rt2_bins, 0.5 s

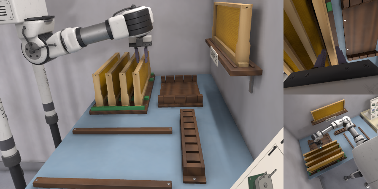R 553 367 176, 0 -1 -100, 100 -1 0, 32. Base. Camera 714 -818 458, -14 92 -36, 99 12 -7

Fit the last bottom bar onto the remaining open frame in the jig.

0 133 62 157 128 128 128 181 128 128 128
